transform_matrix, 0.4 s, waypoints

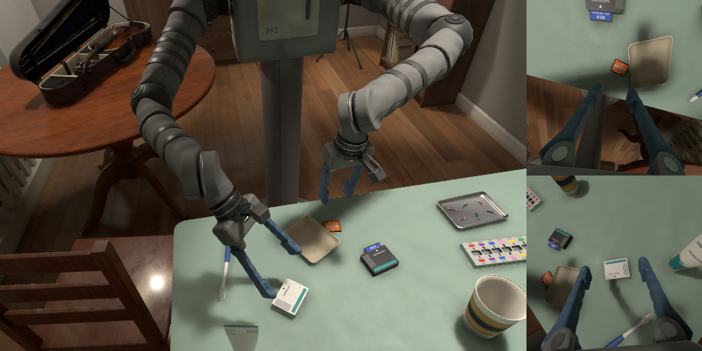R 743 -157 107, 37 49 -79, 77 -64 -3, 94. L 553 21 100, -11 -5 -99, 16 -99 3, 50. Camera 1119 -232 713, -73 10 -67, 17 99 -4
right matrix: 0.518 0.769 0.375 0.743 0.591 -0.639 0.492 -0.157 0.618 -0.033 -0.786 0.107; gripper: 0.094
left matrix: 0.981 0.156 -0.113 0.553 0.151 -0.987 -0.047 0.021 -0.119 0.029 -0.992 0.100; gripper: 0.050

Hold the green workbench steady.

right matrix: 0.558 0.768 0.313 0.765 0.669 -0.640 0.378 -0.127 0.491 -0.002 -0.871 0.067
left matrix: 0.978 -0.117 -0.172 0.558 -0.115 -0.993 0.021 0.016 -0.173 -0.001 -0.985 0.063
